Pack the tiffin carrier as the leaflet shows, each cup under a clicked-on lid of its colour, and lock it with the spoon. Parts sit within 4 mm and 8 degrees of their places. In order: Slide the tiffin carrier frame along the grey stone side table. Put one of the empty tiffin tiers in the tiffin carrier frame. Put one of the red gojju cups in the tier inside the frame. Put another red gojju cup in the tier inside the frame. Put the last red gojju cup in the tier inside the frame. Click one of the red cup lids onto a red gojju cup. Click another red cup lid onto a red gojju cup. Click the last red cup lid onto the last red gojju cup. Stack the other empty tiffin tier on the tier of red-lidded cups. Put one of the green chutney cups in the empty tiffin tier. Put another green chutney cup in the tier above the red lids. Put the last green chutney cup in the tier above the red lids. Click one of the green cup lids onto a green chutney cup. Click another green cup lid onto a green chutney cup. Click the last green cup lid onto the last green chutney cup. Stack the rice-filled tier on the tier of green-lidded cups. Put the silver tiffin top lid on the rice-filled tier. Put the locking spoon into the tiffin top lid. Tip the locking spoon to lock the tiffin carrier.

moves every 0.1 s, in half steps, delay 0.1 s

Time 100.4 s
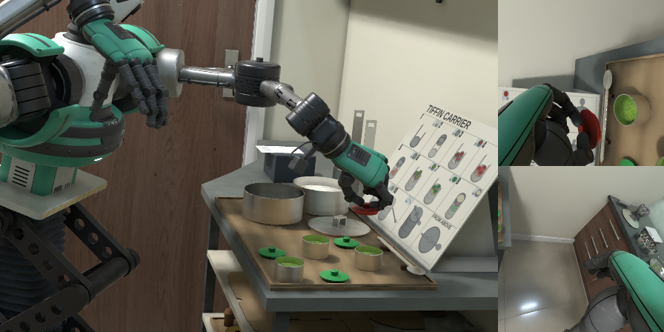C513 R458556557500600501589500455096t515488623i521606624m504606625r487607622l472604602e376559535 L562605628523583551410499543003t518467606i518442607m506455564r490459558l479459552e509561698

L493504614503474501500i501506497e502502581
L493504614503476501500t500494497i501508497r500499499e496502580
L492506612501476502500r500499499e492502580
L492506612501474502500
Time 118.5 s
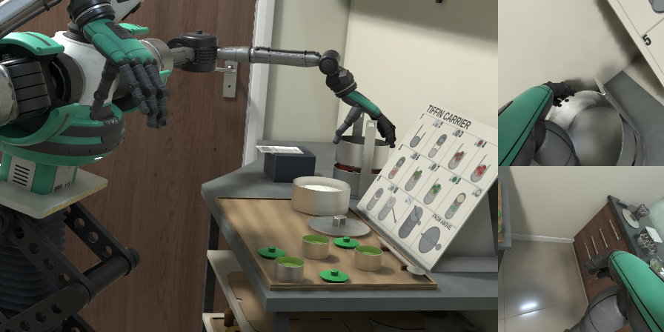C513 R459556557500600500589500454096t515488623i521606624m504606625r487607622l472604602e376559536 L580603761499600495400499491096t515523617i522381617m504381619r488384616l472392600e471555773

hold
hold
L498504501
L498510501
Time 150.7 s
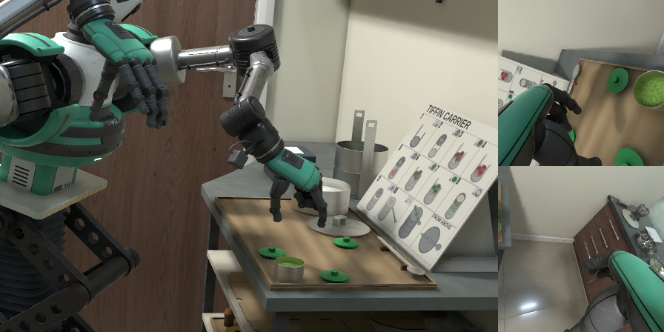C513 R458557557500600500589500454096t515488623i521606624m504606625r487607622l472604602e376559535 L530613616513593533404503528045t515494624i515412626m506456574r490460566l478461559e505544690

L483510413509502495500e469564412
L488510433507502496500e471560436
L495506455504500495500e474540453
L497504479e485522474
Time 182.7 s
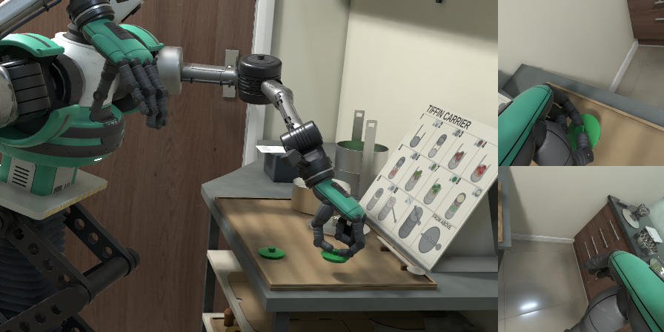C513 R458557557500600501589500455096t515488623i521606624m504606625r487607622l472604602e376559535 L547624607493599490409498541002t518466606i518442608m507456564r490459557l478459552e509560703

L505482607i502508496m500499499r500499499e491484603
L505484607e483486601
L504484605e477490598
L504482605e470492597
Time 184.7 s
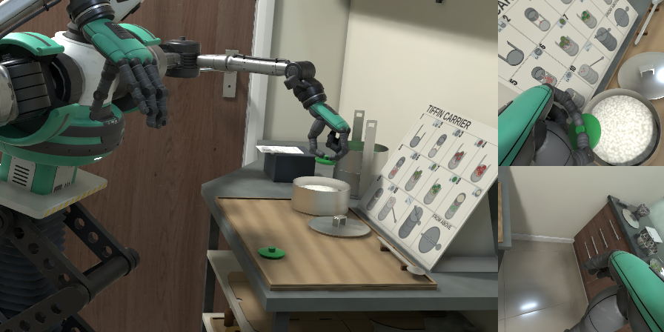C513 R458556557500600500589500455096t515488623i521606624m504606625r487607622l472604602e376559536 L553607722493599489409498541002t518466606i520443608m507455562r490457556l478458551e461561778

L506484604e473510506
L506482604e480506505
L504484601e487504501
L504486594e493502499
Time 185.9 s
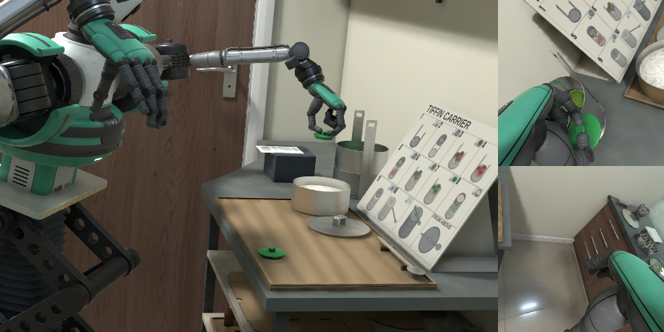C513 R458556557500600500589500454096t515488623i521606624m504606625r487607622l472604602e376559535 L555601761493599489409498541002t518466606i520443608m507455562r490457556l478458551e454563780

L548498487499500494500
L557498484
L557500484500500496500
L556500485501500497500
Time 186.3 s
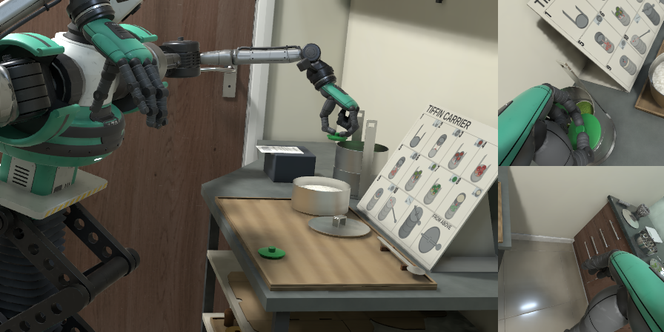C513 R458556557500600500589500454096t515488623i521606624m504606625r487607622l472604602e376559535 L565600759495599489409500541002t518466606i520443608m507455562r490457556l478458551e460561778

L554500486
L545508486
L534518488
L518528492
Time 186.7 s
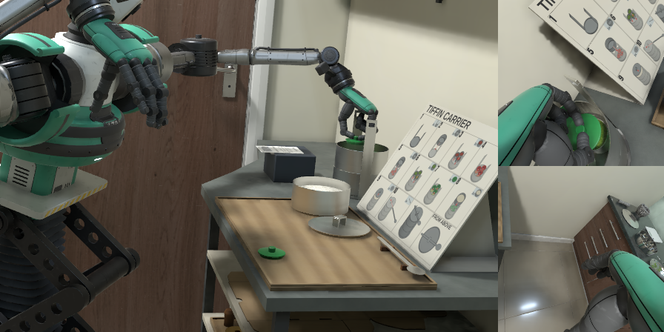C513 R458556557500600500589500455096t515488623i521606624m504606625r487607622l472604602e376559535 L575602756496599489409501541002t518466606i520443608m507455562r490457556l478458551e471558773

L503532496
L498522501
L498506501
hold
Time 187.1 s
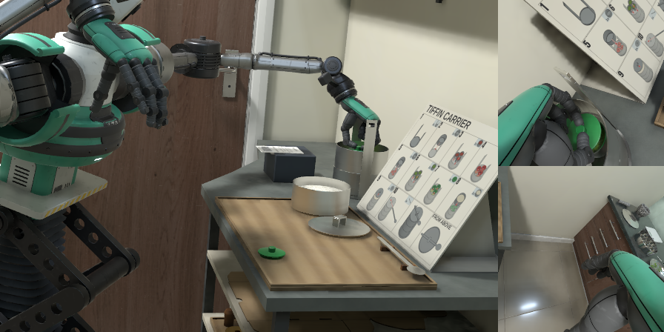C513 R458556557500600500589500454096t515488623i521606624m504606625r487607622l472604602e376559535 L577607755496599489409501541002t518466606i520443608m507455562r490457556l478458551e473559772

hold
L500508500498500501500
L500516500
L500520500498500501500
L500520500
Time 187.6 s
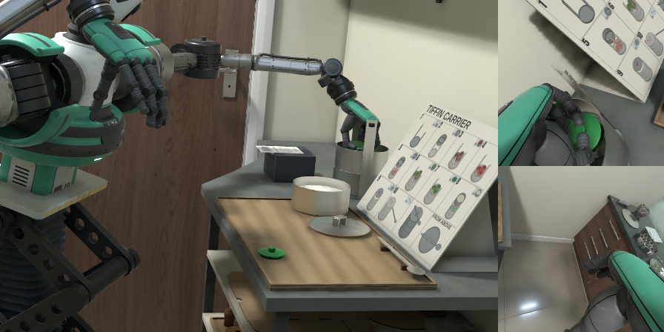C513 R458556557500600500589500454096t515488623i521606624m504606625r487607622l472604602e376559535 L577609755496599488409501541002t518466606i520443608m507455562r490457556l478458551e473559772

L500520500
L499520498
L497528499
L500534500
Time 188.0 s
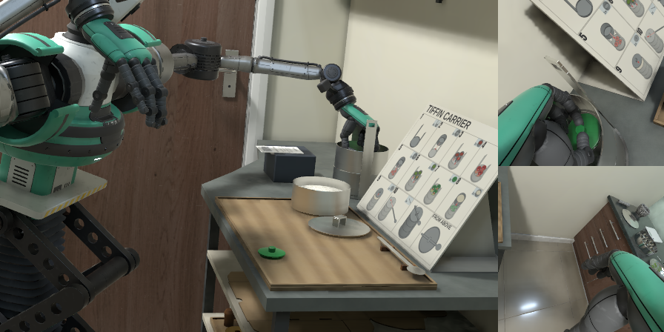C513 R458556557500600500589500455096t515488623i521606624m504606625r487607622l472604602e376559535 L577612755497599488409502541002t518466605i520442607m507455562r490457556l478458551e474560772

L500534500t500496498i500507497
L500532500
L500522500
L501512502
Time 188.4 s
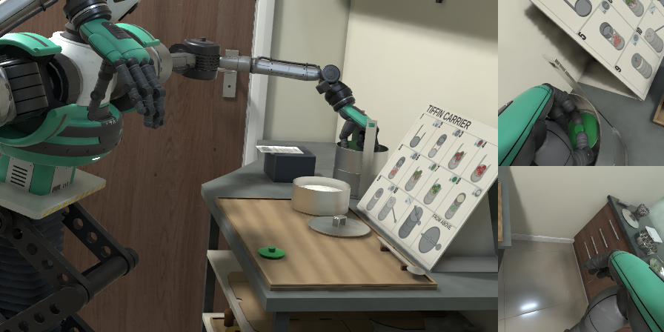C513 R457557557500600501589500455096t515488623i521606624m504606625r487607622l472604602e376559535 L576612755497599488409503541002t518466604i519442607m507455562r490457556l478458551e474560772

L501502502
L501492502
L501484502
L498480501
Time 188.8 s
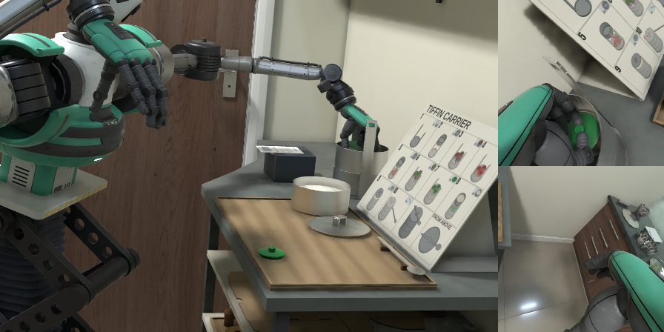C513 R458557557500600500589500454096t515488623i521606624m504606625r487607622l472604602e376559535 L577612755496599488409501541002t518466605i519442608m507455562r490457556l478458551e474560772

L498486501
L500494500
hold
hold
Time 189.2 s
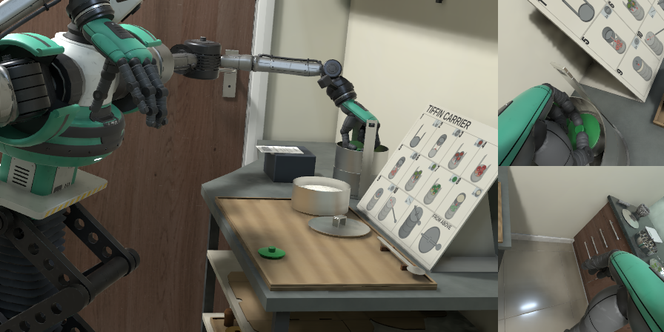C513 R458556557500600500589500454096t515488623i521606624m504606625r487607622l472604602e376559535 L576609755496599488409501541002t518466605i518442608m507455562r490457556l478458551e473559772

hold
L497504499
L496508500
L497510499
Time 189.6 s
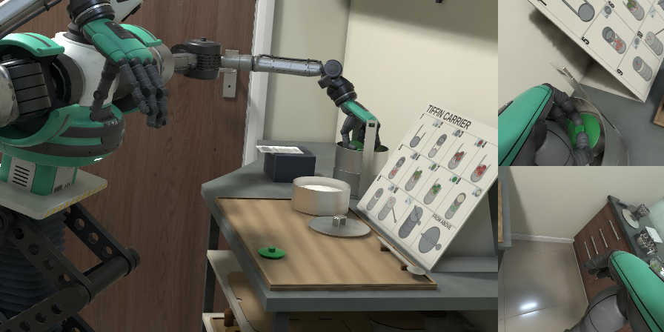C513 R458556557500600500589500455096t515488623i521606624m504606625r487607622l472604602e376559535 L576609755496599488409501541002t518466605i518442608m507455562r490457556l478458551e473559772

L500506500t500497499i501506497
Lt500499499i500502499
L498496501t500501500i500499500
Lt500501500
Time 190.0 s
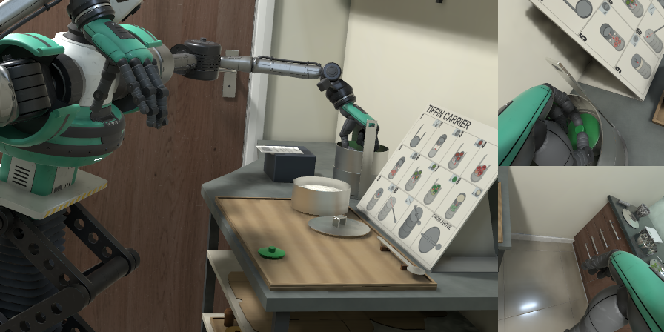C513 R458556557500600500589500455096t515488623i521606624m504606625r487607622l472604602e376559535 L576611755496599488409501541002t518466606i518442608m507455562r490457556l478458551e473560772

Lt500502500i500498499
Lt500503500i500498500
Lt500505501i499494500m500500502r500501501l500501501
Lt499503500i499495500m500501506r500501502l500500503
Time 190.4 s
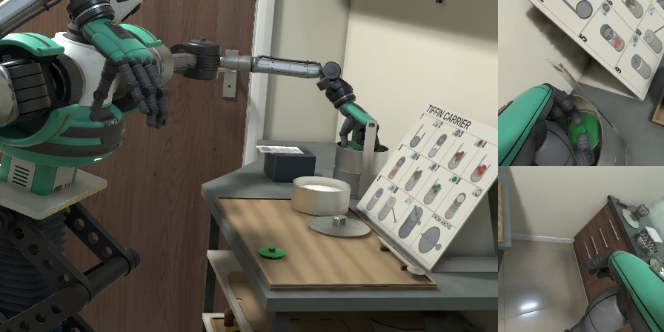C513 R458556557500600500589500454096t515488623i521606624m504606625r487607622l472604602e376559535 L576611755496599488409501541006t518468606i518439607m507455562r490457556l478458551e473560772

L500496500m500502507r500502506l500501503
L500476500t500501500i500498500m500501507r500501504l501502506
L496454500t500502500m500500506
L476450506r501502503l500500503
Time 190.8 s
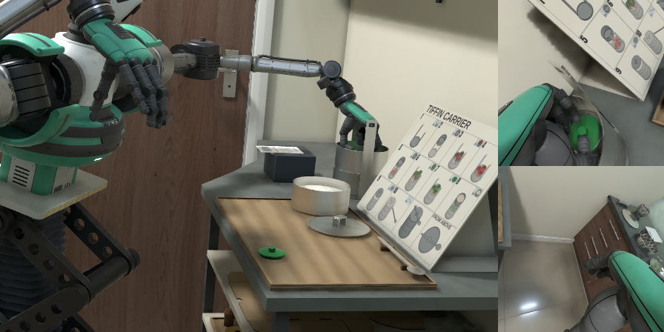C513 R458556557500600500589500454096t515488623i521606624m504606625r487607622l472604602e376559535 L576609755496599488409501541011t517471606i517434608m507457570r490459561l478460555e473559772

L453458515r501502503l500500502
L426472523r500501503
L408488519500502500500r500499503l501501502e416522533
Re504504495 L415502483503504498500r500499501e421528526
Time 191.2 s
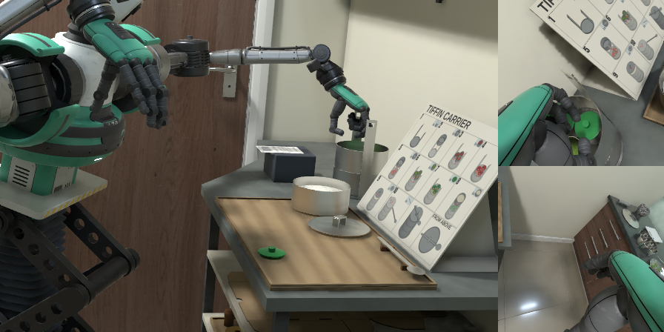C513 R458556557500600500589500454096t515488623i521606624m504606625r487607622l472604602e376559535 L567600758496599488409501541013t518473606i518434608m507457574r491461564l478461559e464560777

L434510439507506496500r500499501e440524515
L456514408510508494500e463512507
L468522397513508495500
L475520393514508492500
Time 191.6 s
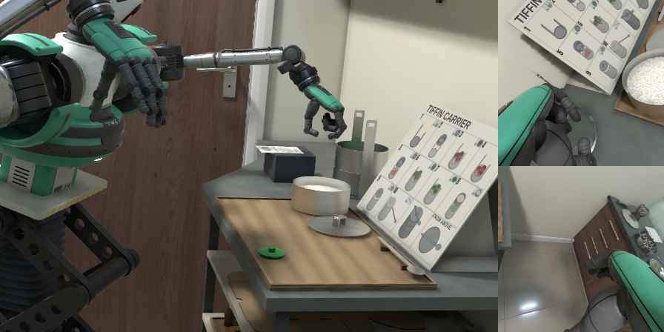C513 R458556557500600500589500454096t515488623i521606624m504606625r487607622l472604602e377559535 L552601748499600494410502544013t518473606i518434608m507457574r490460566l479461560e450565781

L475520393514510492500
L473520394512510493500
L474520396511510491500
L474520396513508490500
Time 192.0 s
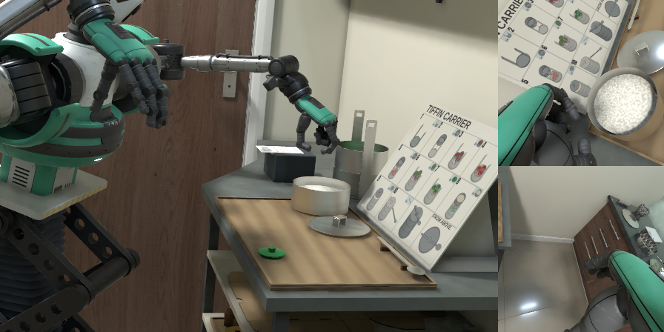C513 R458556557500600500589500454096t515488623i521606624m504606625r487607622l472604602e377559535 L546606725505600504414502551013t518473606i518434608m507457574r490460566l479461560e451563781

L474520396513508490500
L475520393513510490500
L475520393513510490500
L474520396513508490500e584484462
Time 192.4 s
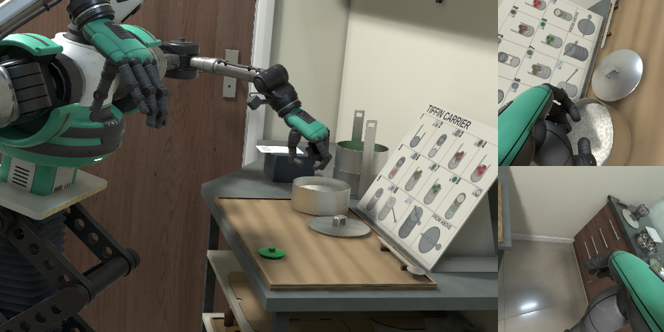C513 R458556557500600500589500454096t515488623i521606624m504606625r487607622l472604602e377559535 L541610703513598513418503557013t518473606i518434608m507457574r490460566l479461560e462561778

L474520396514508492500
L474518396513508490500
L473522394513508490500
L474520396513510490500
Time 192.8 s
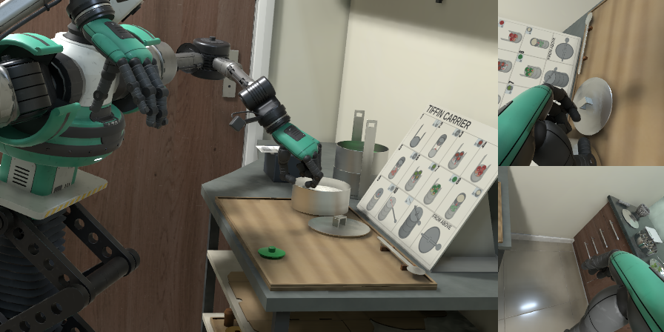C513 R458556557500600500589500454096t515488623i521606624m504606625r487607622l472604602e377559535 L535615680520595522422502562013t518473606i518434608m507457574r490460566l479461560e481558767

L474520396514510492500e586492395
L473520394513508490500e578494385
L473520394513508490500e566498376
L471522395514510492500e552506372
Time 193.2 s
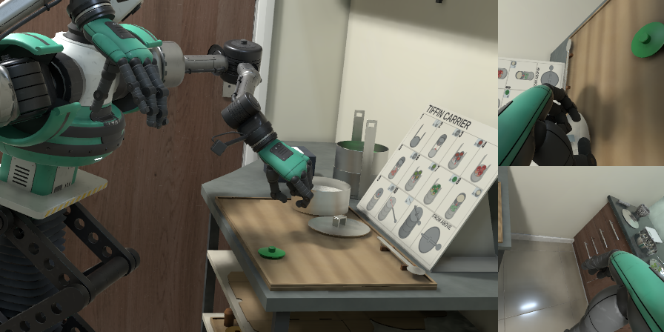C513 R458556557500600500589500454096t515488623i521606624m504606625r487607622l472604602e377559535 L530619658529591530426501567013t518473606i518434608m507457574r490460566l479461560e500556744

L474520396513510490500e537508369
L476520404511508491500e523510382
L477516414510506492500e511510393
L482514435506506494500e504510420
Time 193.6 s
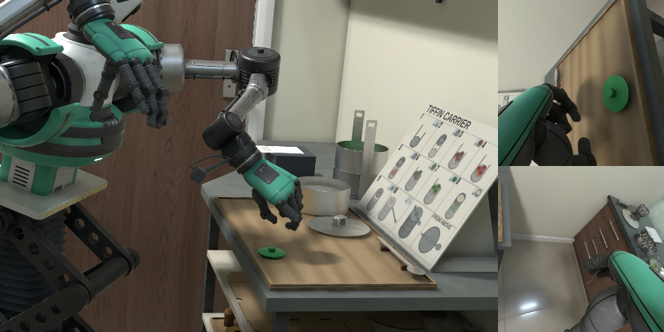C513 R458556557500600500589500454096t515488623i521606624m504606625r487607622l472604602e377559535 L524623636536586537430499572013t518473606i518434608m507457574r490460566l479461560e509558717

L486510455505504497500
L494504476
L498500492500502500500
hold
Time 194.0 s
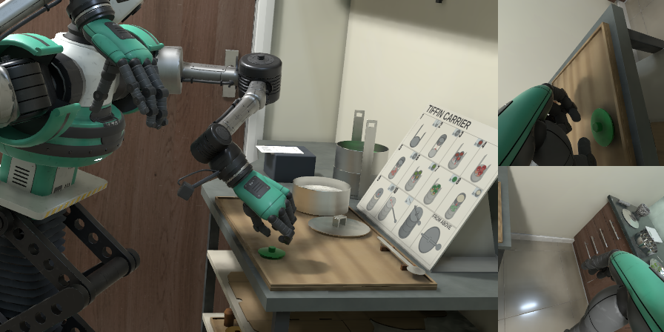C513 R458556557500600500589500454096t515488623i521606624m504606625r487607622l472604602e377559535 L522626625539583540432497573013t518473606i518434608m507457574r490460566l479461560e509560704

hold
hold
L498510501
L497522502
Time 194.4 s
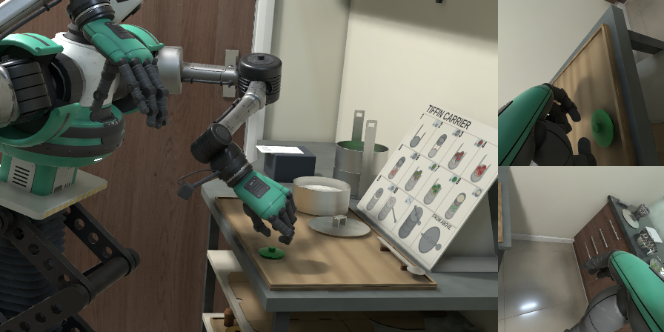C513 R458556557500600500589500455096t515488623i521606624m504606625r487607622l472604602e377559535 L522626625540583539432497574013t518473606i518434608m507457574r490460566l479461560e509560704

L497526502
L498522501t500498500i500503500
L500516500t500492500i500505500
L500512500t500490500
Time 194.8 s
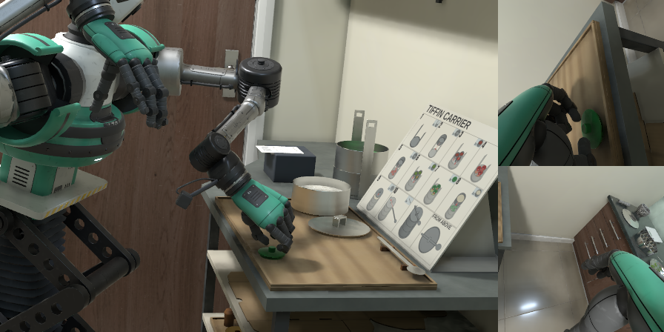C513 R458556557500600500589500454096t515488623i521606624m504606625r487607622l472604602e377559535 L521630625540583539432497574013t518473606i518434608m507457574r490460566l479461560e509562704

Li501505500m499500501
Lt500505500i501505500
hold
Lt501503499i500501499
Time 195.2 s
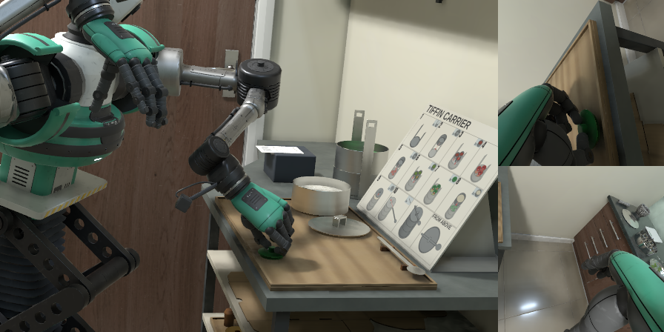C513 R458556557500600500589500455096t515488623i521606624m504606625r487607622l472604602e377559535 L521631625540583539432498574004t517467607i518439608m506457574r490460566l479461560e509563703

Lt500496499i500502499m500500498r500500499l500500498
Lt500492498i500504498m501500497r500500497
Lt501493498i501505498l501500497
Lt501493497i501505498m500500497r500500497
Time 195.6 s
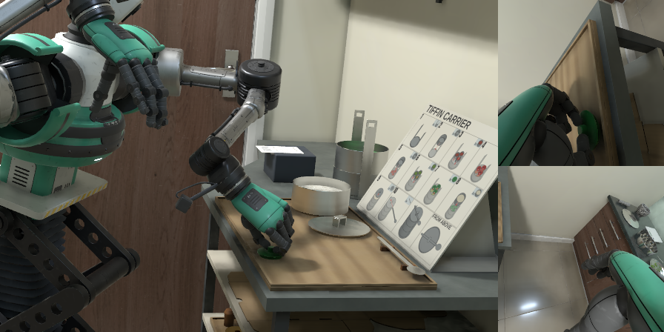C513 R458556557500600500589500454096t515488623i521606624m504606625r487607622l472604602e377559535 L521632625540583539432498574004t517468606i519442606m506457573r490460565l479461559e509563703

L501498502t501494498m500500497r500500497l501499497
L502478503t501494498i501505499m500500497
L505456513500496500500t501496498m500500497r500500497l500500498e502474515
L511452544500488500500t500498499i500503499m500500497r500500497l500500498e501470534
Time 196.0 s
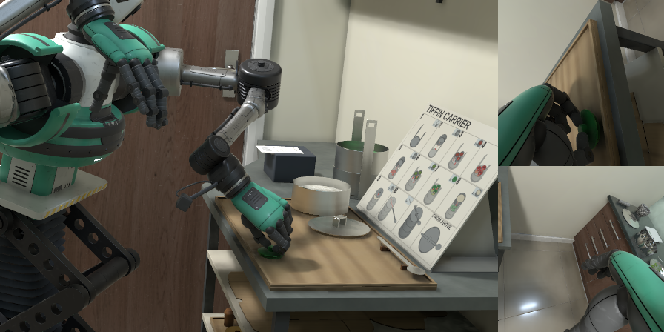C513 R458557557500600500589500454096t515488623i521606624m504606625r487607622l472604602e377559535 L521630626540583539433497574002t518466606i519442607m507457569r491460561l479460555e509562704

L519464574500480500500t500499499m500500497r499499498e499478560
L523474595500474500500m500499498l500499499e496484575
L528476603500472500500t500498499i501504498l500499499e491486578
L529478605500470500500t500497498m500499498r500499499l500499499e487488579
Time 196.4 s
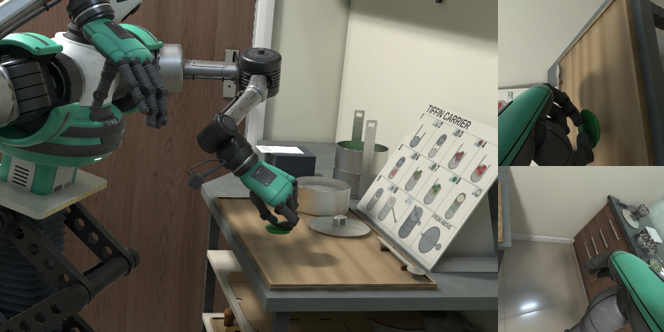C513 R458556557500600500589500455096t515488623i521606624m504606625r487607622l472604602e376559535 L525622640534583543423498564002t518466606i518442607m507456565r490460558l479460553e509557716

L526476604502468499500t500496498i501505497l500499498
L526476604502468499500i501506497r500499498
L527476606501468502500t500495498r500499499
L528476608501468502500i501506497r500499499e467490571
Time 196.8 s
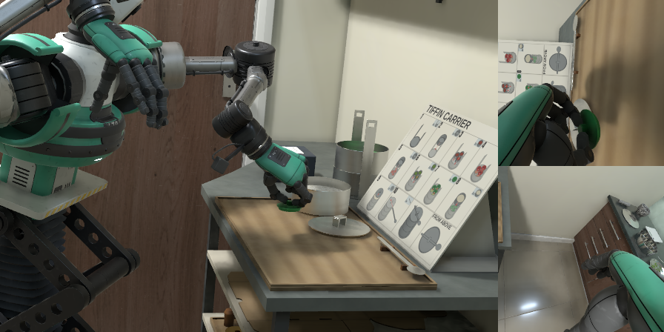C513 R458556557500600501589500454096t515488623i521606624m504606625r487607622l472604602e377559535 L530617662524583550411499546002t518466606i519442607m507455564r490459557l478459552e505555733

L529476605502468499500t500494497i501507497r500499499e464488571
L528476603502468499500m500499499e461494565
L528476603501468502500
L528474603501468502500
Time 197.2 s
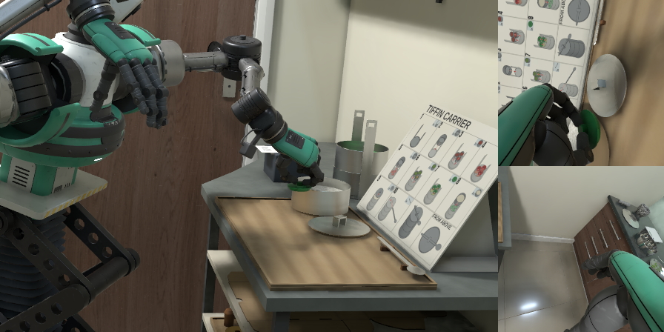C513 R458556557500600501589500455096t515488623i521606624m504606625r487607622l472604602e376559535 L536612686511583554403498523002t518466606i518443607m507455563r490458556l478459551e497554749

L527476606500468500500
L527476606502468499500
L529476605502468499500
L529476605500468500500
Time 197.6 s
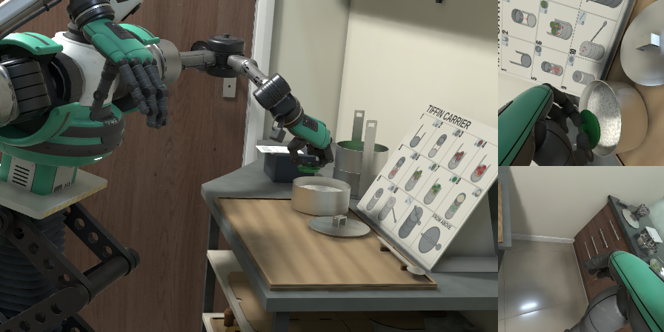C513 R458556557500600500589500455096t515488623i521606624m504606625r487607622l472604602e376559535 L542607708498584555400498499003t518466606i518443607m507454563r490458556l478459551e487555762

L527476606500470500500e465496528
L527476606502470499500e466498526
L527478606502470499500
L527484606500470500500
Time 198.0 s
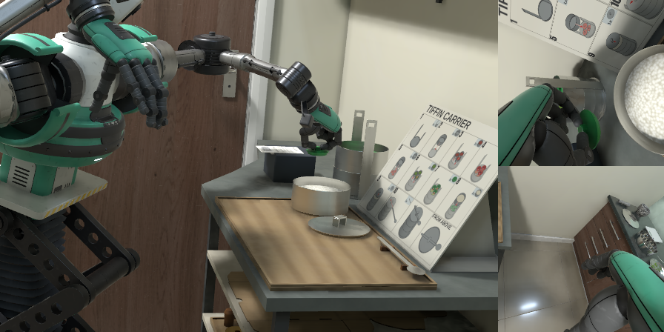C513 R458557557500600500589500454096t515488623i521606624m504606625r487607622l472604602e377559535 L548601731485584553403498476003t518466606i518443607m507454563r490458556l478459551e479556768

L527488606500470500500
L526494600500472500500
L525500589502476499500
L518502570502482499500
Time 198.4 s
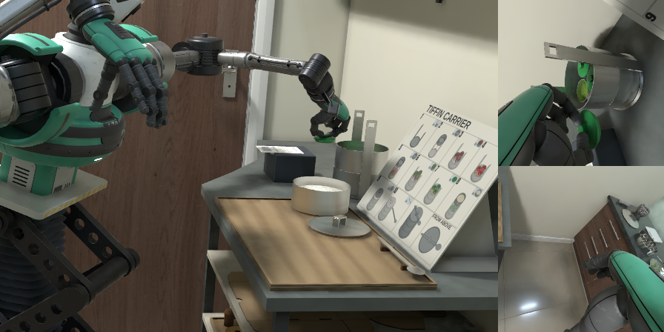C513 R458556557500600500589500454096t515488623i521606624m504606625r487607622l472604602e377559535 L553599754473584548411497455003t518466606i518443607m507454563r490458556l478459551e475557771

L511504549502488499500
L506502524t499495498
Lt499498499i501505498
Li501504498m500501501r500500501l500500501
